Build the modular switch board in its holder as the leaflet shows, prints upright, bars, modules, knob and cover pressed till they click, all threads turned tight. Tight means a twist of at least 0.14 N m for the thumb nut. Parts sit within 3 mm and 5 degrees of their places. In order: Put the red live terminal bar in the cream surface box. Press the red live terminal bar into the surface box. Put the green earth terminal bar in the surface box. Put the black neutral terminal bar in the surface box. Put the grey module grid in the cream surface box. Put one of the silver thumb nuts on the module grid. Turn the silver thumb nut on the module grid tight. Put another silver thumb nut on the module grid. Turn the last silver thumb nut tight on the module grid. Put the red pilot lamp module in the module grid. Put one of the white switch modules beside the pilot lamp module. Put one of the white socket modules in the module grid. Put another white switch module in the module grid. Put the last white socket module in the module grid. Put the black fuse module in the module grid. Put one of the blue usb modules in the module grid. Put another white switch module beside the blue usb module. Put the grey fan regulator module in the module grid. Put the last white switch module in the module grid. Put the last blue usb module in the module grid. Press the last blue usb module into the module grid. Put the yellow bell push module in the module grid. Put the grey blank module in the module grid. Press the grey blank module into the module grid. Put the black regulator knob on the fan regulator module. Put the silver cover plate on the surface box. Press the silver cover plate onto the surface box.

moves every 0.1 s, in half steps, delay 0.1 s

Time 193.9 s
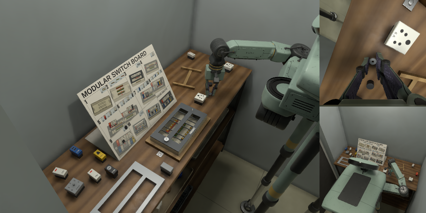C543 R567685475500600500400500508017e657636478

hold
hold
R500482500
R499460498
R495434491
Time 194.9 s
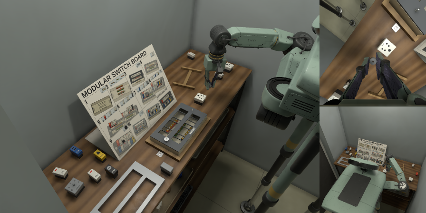C543 R561667467500600500403500475017e649623479

R460500442499422498500e437508531
R457500437500420500500e439484521
R456500440498424501500e439478515
R457500437498422501500
R457500437498420501500
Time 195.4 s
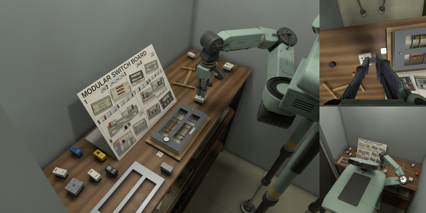C543 R550667450500600500446500416017e631621486

R458500441500424500500
R463502448500428500500
R468504454500432500500
R478514469500456500500
R486522480e476506502
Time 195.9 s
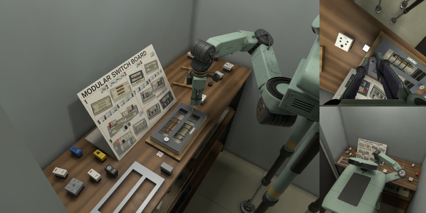C543 R541668438500600501502501400017e614625490

R492518491498498501500e493504501
hold
hold
hold
hold
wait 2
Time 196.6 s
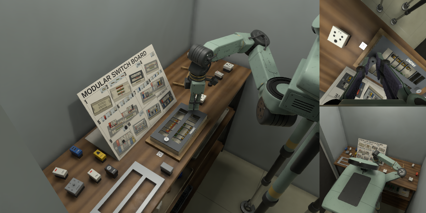C543 R540671436500600500505500400017e610626490

R503506500
R503512500
R502516499
R500514500
R500508500
hold
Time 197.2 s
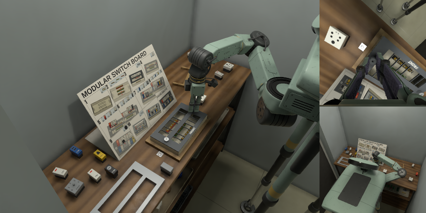C543 R540674436500600500505500400017e611627490

hold
R500502500500544500504
R500500500500590500500
R500500500500608500500e518444484
R502500499500606500500
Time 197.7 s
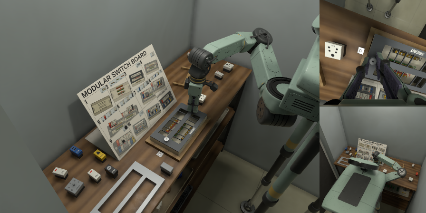C543 R540674436500600500454500411017e613620488

R502500499500608500500e512464487
R502500499500608500500e506480492
R499500498500610500500e500492497
R499500498500608500500e500492497
R499500498500606500500e498502501
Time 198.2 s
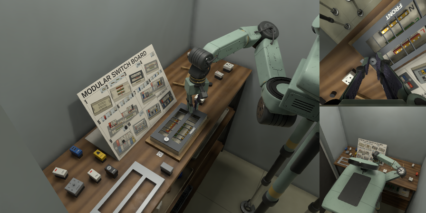C543 R540674436500600500402500482017e615615486

R499500498500608500500e498502501
R499500498500610500500e497504503
R499500498500610500500e498502501
R500500500500608500500e502498499
R500500500500606500500e498506501
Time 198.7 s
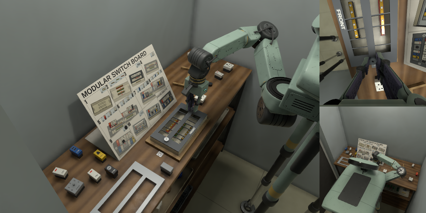C543 R540674436500600500440500580017e614614486

R499500498500610500500e498502501
R499500498500610500500e498500501
R499500498500608500500e502492499
R500500500500608500500e502496499
R500500500500606500500e498504501
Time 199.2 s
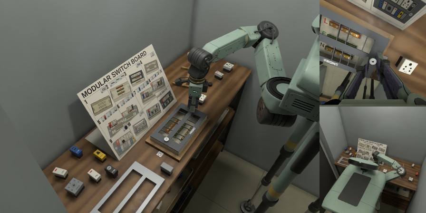C543 R539674436500600500536500593017e614614486

R499500498500610500500e500500500
R499500498500608500500e498504501
R499500498500610500500e498502501
R500500500500610500500e498502501
R500500500500610500500e503492497
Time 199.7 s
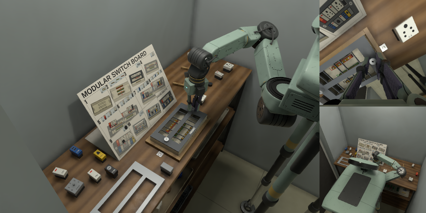C543 R539674436500600500599500517017e614615487

R500500500500606500500e502496499
R500500500500598500500
R499500498500564500500e505482493
hold
hold
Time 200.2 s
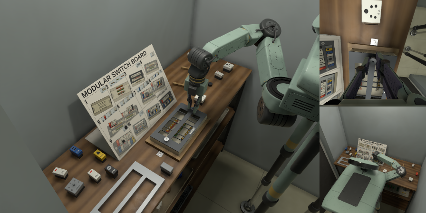C543 R540674436500600500587500451017e615612485

hold
R499500498500496500514
R499500498500486500500
R499500498500452500500
R500500500500416500500
R500502500500398500500e486556520
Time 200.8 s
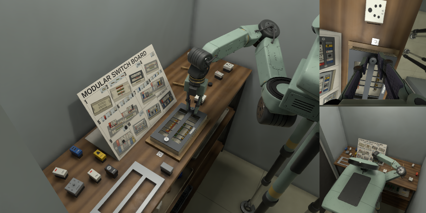C543 R539674436500600500597500474031e614616487

R500502500500396500500
R499500498500396500500
R499500498500396500500
R502500499500394500500e493518504
R502500499500396500500e497502500
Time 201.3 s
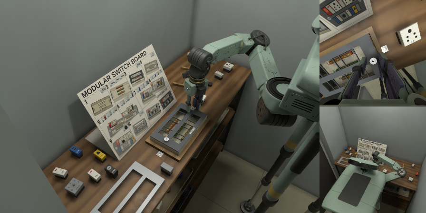C543 R539674436500600500575500566031e610628490

R502500499500394500500e502494499
R500500500500396500500e499498498
R500500500500396500500e502496499
R500500500500396500500e497504500
R503500500500394500500e502498499
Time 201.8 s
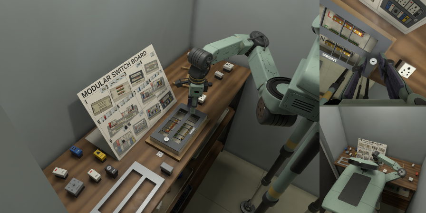C543 R539674436500600500496500600031e610627490

R502500499500394500500e497502500
R500500500500396500500e500498500
R500500500500396500500e501502502
R501500502500396500500e503500500
R501500502500396500500e500502500
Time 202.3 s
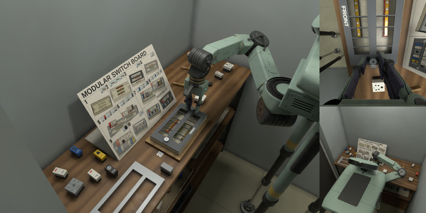C543 R540674436500600500410500544031e610628490

R501500502500394500500e503500500
R500500500500394500500e501502502
R500500500500394500500e500500500
R500500500500396500500e498504501
R501500502500398500500e503500500
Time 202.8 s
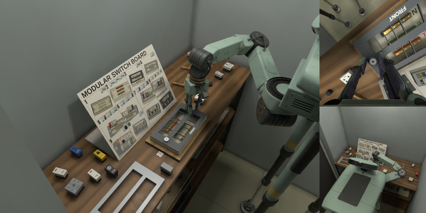C543 R540674436500600500410500457031e610628490

R498500501500396500500e501502502
R498500501500394500500e502496499
R498500501500394500500e497502500
R500500500500396500500e500498500
R500500500500400500482
